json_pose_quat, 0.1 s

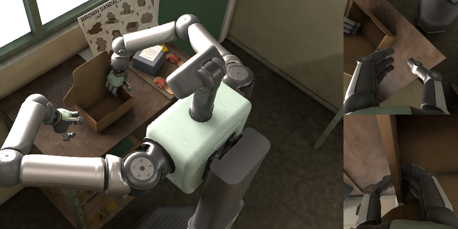R 613 -168 883, 15 -1 -99, 3 100 0, 5, tips 0 -16 144, 23 8 146, 0 7 145, -23 8 145. L 509 157 1014, -1 -43 -90, -57 75 -35, 30, tips 0 25 145, 23 -23 146, 0 -23 146, -23 -23 147. Base. Camera -274 608 2348, 34 -47 -81, -74 -67 8
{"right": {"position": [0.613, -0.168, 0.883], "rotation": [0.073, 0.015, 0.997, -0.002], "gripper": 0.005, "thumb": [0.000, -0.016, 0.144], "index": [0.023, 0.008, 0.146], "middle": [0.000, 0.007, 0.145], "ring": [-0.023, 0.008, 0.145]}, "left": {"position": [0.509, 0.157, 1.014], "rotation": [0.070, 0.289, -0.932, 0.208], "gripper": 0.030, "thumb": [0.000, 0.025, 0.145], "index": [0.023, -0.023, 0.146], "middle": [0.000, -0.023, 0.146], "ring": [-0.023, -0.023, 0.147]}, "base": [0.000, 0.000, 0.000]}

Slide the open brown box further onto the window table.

{"right": {"position": [0.610, -0.170, 0.883], "gripper": 0.003}}
